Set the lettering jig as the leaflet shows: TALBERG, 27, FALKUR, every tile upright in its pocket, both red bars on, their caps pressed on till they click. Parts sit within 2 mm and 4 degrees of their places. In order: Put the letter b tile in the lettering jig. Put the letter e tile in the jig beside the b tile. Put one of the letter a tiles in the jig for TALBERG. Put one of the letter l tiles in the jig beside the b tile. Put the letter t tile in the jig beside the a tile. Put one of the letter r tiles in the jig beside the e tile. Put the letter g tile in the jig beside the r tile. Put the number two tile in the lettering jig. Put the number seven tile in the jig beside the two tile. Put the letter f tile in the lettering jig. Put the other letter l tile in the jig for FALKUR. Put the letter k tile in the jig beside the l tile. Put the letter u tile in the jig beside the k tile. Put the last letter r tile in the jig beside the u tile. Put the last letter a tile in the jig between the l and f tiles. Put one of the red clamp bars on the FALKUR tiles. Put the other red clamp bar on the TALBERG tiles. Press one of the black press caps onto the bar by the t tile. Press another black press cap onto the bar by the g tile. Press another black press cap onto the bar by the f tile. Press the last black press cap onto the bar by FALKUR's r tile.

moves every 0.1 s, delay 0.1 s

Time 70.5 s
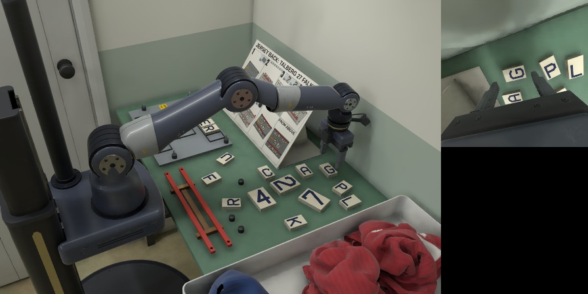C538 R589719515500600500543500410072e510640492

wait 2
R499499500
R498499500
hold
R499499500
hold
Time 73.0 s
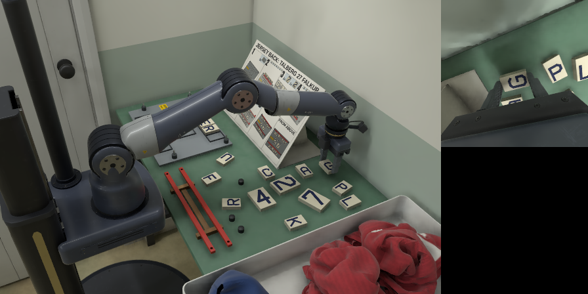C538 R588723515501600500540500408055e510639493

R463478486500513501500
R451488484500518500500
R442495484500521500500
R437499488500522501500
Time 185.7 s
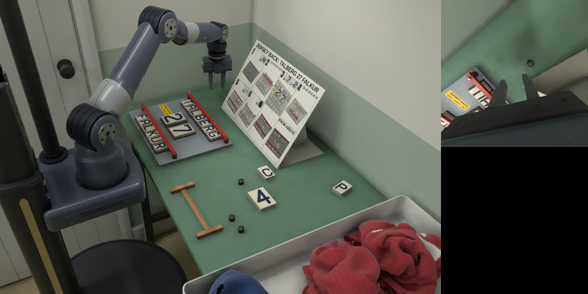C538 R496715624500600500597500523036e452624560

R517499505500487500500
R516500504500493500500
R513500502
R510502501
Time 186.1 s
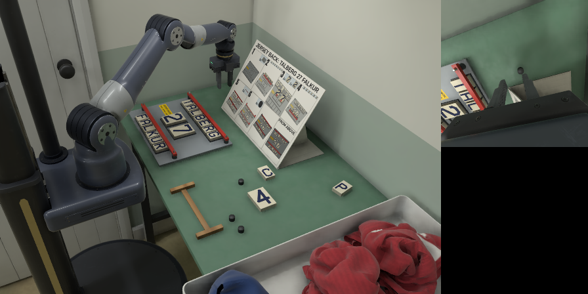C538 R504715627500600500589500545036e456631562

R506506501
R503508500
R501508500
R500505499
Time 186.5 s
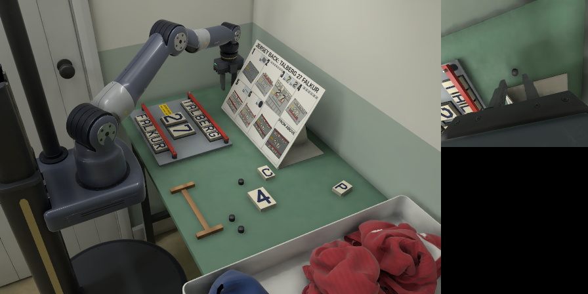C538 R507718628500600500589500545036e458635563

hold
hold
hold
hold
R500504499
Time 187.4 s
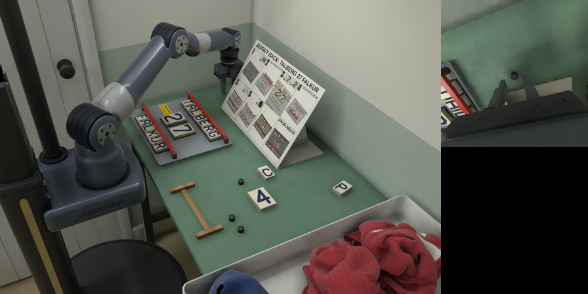C538 R507724628500600500589500545036e459638564

R500513499500499500493
R500508499
R500503499501500499474
R500501499
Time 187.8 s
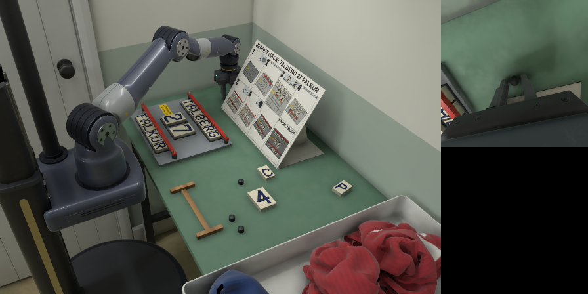C538 R507730628500600500589500546029e460641564

R500499499500500500500
hold
R499498499
R499493499
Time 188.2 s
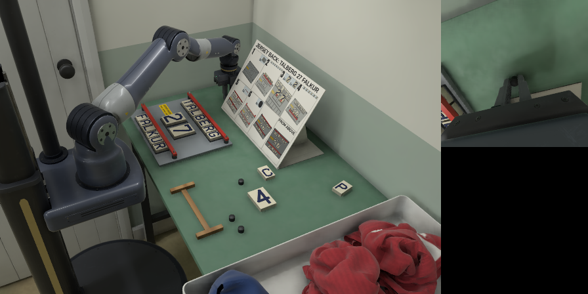C538 R507730628500600500589500546017e460641564

R499485499
R494473499500498500500
R486465498500495500500
R472468497500490500500
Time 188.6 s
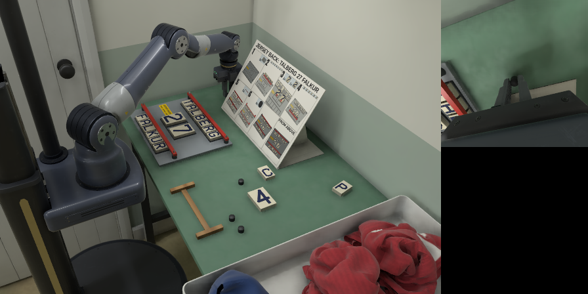C538 R506724628500600500588500547017e459637563

R460478496500485500500
R448488495500481500500
R442495495500478500500
R446499495500479500500
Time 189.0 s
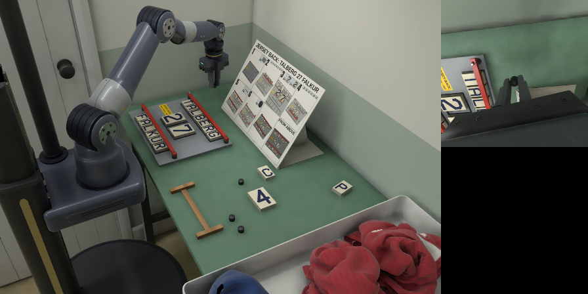C538 R489714627501600501576499565017e448622560

R455499496500483501500
R468500497500488501500
R480502497500493500500
R491504498500497500500
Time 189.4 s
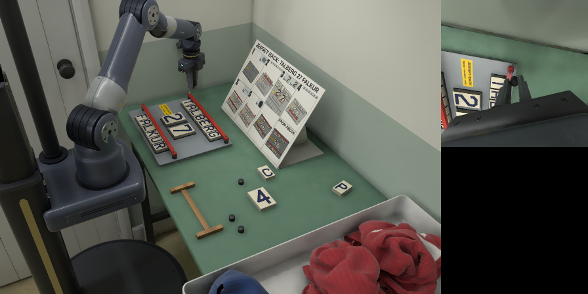C538 R470714625500600500557500582017e438614558

R498505499
hold
hold
hold
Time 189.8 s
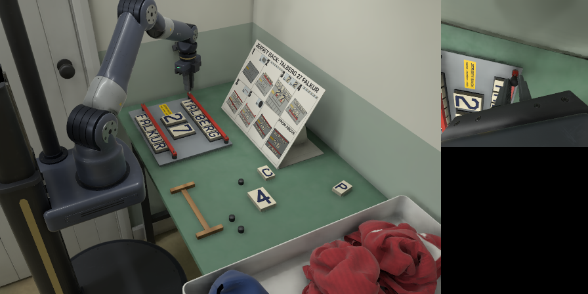C538 R468717625500600500555500584017e438614559

R500500499
R500501499
R500502499
R500502499
hold
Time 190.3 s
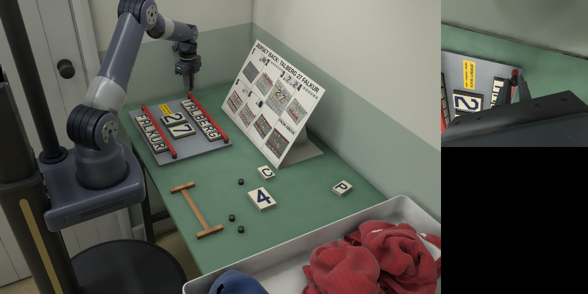C538 R468717625500600500555500584017e438614559

R500501498
hold
R500499499
hold
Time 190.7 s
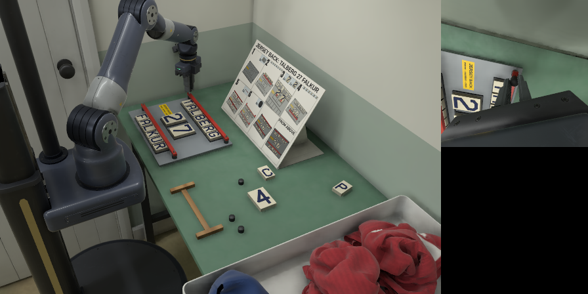C538 R468718625500600500555500584017e438614559

hold
hold
R500501500
R500504501
R499505501
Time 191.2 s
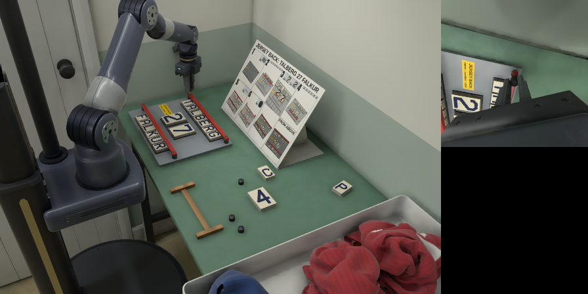C538 R468718625500600500555500584017e438615560

R499504500
R500503499
R500504499
R500505499
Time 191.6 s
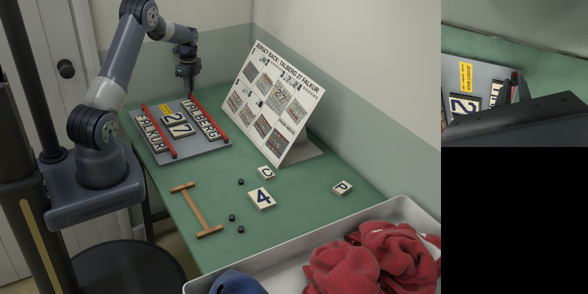C538 R468720626500600500555500584017e438616561

R500504499
R500505499
R500506499
R500506500
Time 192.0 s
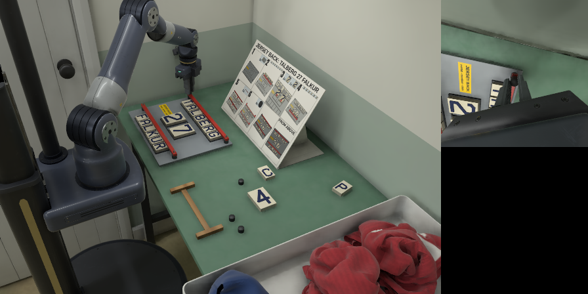C538 R468721625500600500555500584017e438616561

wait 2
R500503500
R500501500500500500514
R500501500500500500511
R500500500
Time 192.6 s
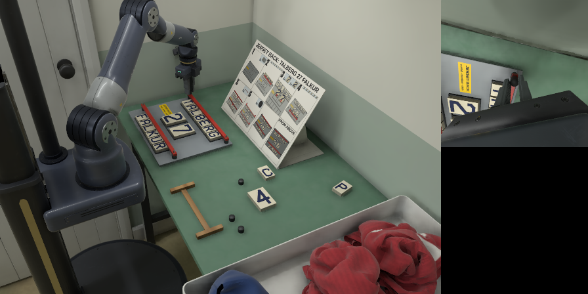C538 R468721626500600500555500584023e438616561

hold
hold
hold
R500498499
R499492499
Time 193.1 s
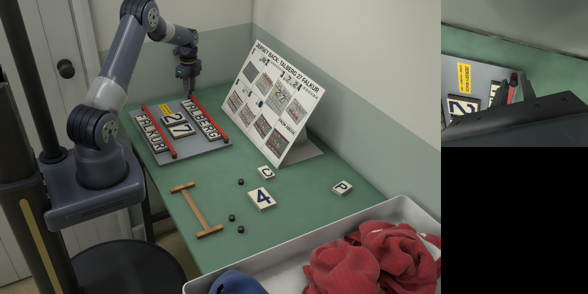C538 R468721626500600500555500584028e438617561

R500486498501500500508
R502485493
R505487486
R508492475500501500500
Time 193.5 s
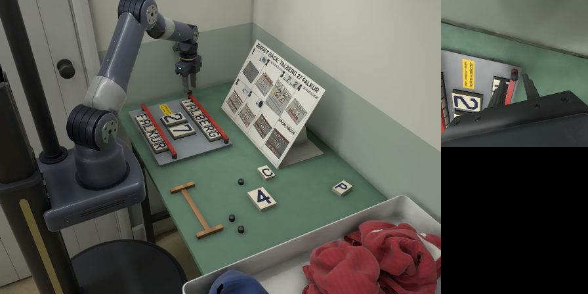C538 R469716624500600501555499584036e438614559

R513496464500502500500
R518499453500503500500
R520500445499504500500
R521499441499504500500
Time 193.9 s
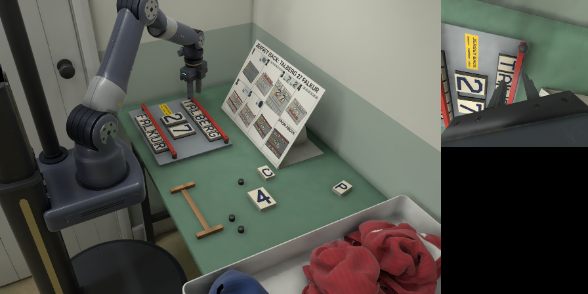C538 R475715607500600501558499582036e440606550

R522499440500503500500
R522499442500503500500
R522499442500503500500
R522499441500504500500
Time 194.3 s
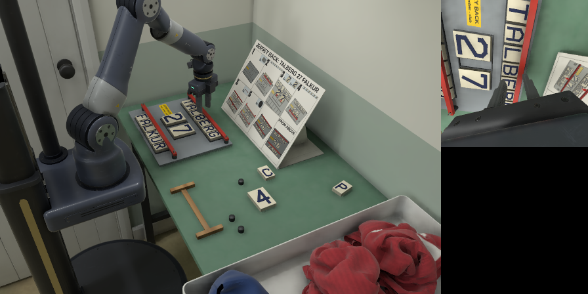C538 R485715581500600501562499579036e444599537

R522500441499504499500
R522500441499503499500
R522500442499503500500
R523500441499504500500
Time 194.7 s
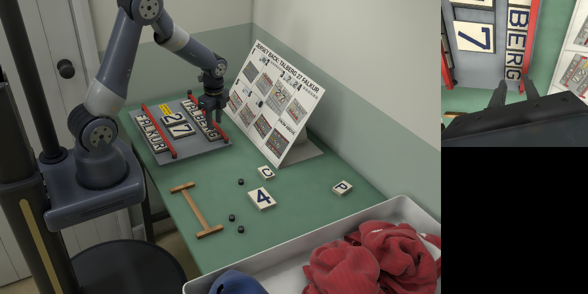C538 R495715555500600501566499575036e447595524

R523499441500504500500
R522499441500503500500
R522500442499503499500
R522500443499504499500
